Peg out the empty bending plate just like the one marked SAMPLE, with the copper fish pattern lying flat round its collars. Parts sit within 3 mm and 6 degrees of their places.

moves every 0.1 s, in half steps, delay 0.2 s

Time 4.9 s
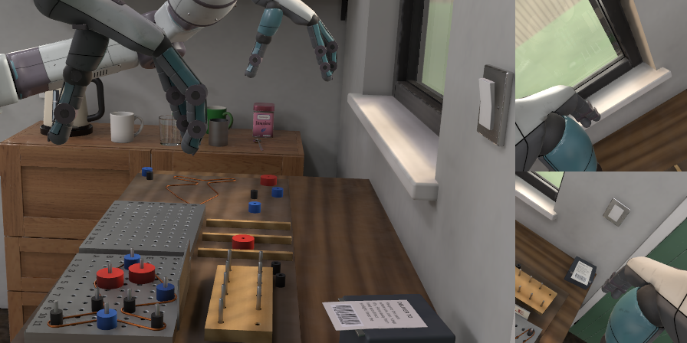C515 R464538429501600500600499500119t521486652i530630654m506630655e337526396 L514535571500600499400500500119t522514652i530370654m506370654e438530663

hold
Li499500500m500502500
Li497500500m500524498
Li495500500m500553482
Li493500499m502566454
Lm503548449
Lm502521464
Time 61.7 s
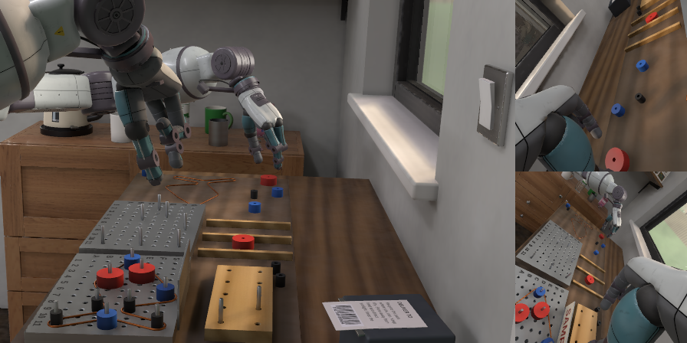C515 R469557472522598500526494596032t521522653i521595655m508554592e361543396 L508598648517598510438503579033t521479653i522405655m508446593e391572720

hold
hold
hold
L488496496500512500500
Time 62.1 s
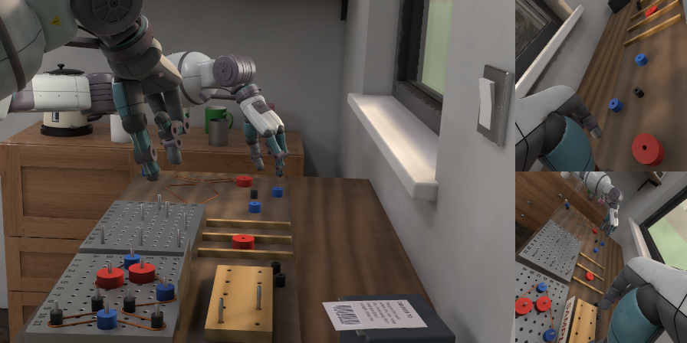C515 R469555468521598499527495596032t521522653i521595655m508554592e361543396 L508601649518598510438503578033t521479653i522405655m508446593e390573721

L476494493500526500500
L467494491500534500500
L464494489500536500500
L464494489499538502500
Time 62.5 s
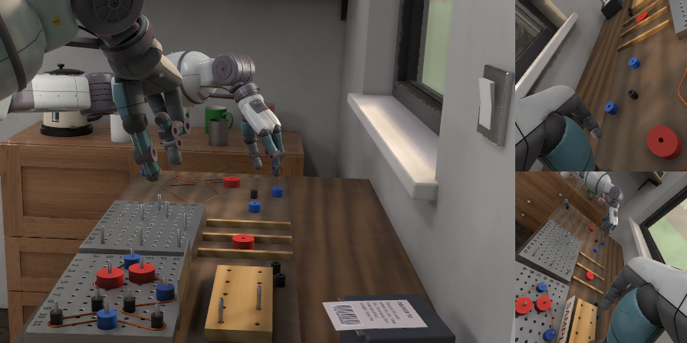C515 R469555468521598499527496596032t521522653i521595655m508554592e361543396 L506601648519598508445503584033t521479653i522405655m508446593e389573721

L464494489499538502500
L465496490499538502500
L465500490499536502500e499496502
L471508492499530502500e499496502
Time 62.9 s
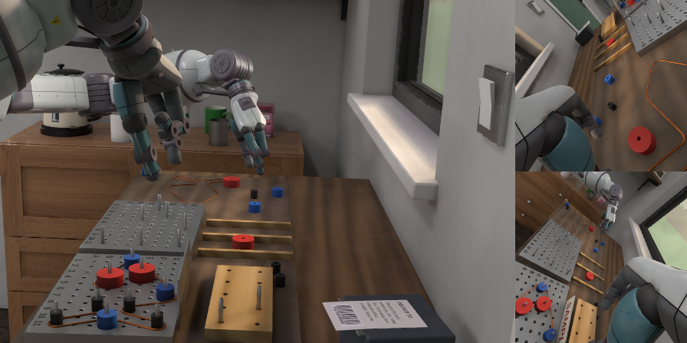C515 R469555468521598499527496596032t521522653i521595655m508554592e361543396 L498599646521598503470504595033t521479653i522405655m508446593e388574722

L477514494500522503500e501506498
L488512496500512503500
hold
hold
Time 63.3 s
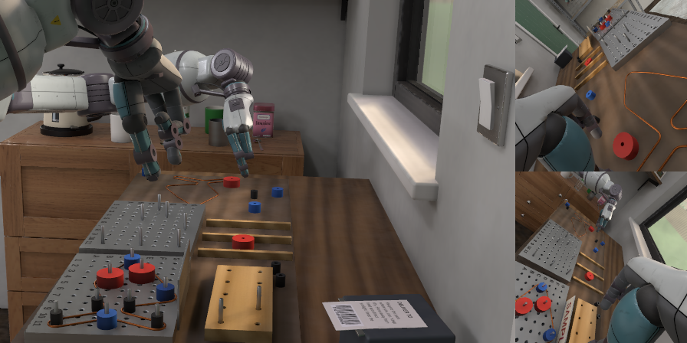C515 R469555468521598499527496596032t521522653i521595655m508554592e361543396 L492601644521598498491504600033t521479653i522405655m508446593e388574722

L501498498500500500500
hold
hold
L494496501500512500500
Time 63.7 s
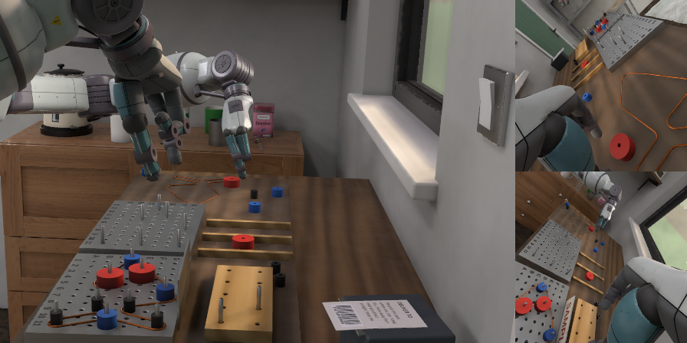C515 R469555468521598498527496596032t521522653i521595655m508554592e361543396 L492601643520598498493504600033t521479653i522405655m508446593e388575722

L488492499500526500500
L486492495500532500500
L488494496500532500500
L486496495500532503500
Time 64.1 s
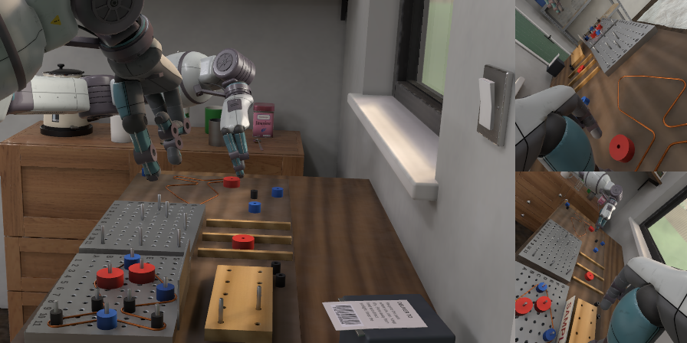C515 R469555468521598498527496596032t521522653i521595655m508554592e361543396 L490600643520598496502504600033t521479653i522405655m508446593e389575721

L488498496500530503500
L491506496502524501500
L492514497500516500500
L496512499500508500500
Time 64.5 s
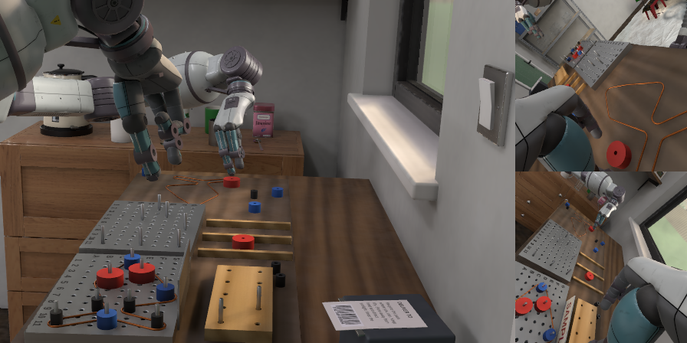C515 R469555468521598498527496596032t521522653i521595655m508554592e361543396 L488599642519598491525504597033t521479653i522405655m508446593e393576718

hold
hold
hold
L500508500e499496502
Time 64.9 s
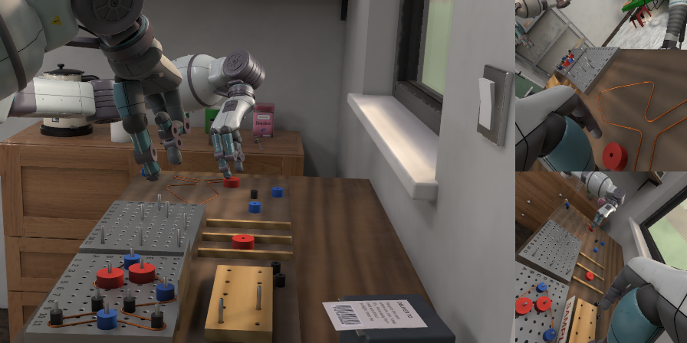C515 R469555468521598498527496596032t521522653i521595655m508554592e361543396 L487601642518598490532504595033t521479653i522405655m508446593e394577717

L500518500e499498502
L500524500
L500524500499500502500t500498500i500502500
L500518500t500495500i500505500
L500512500t500494500i500505500
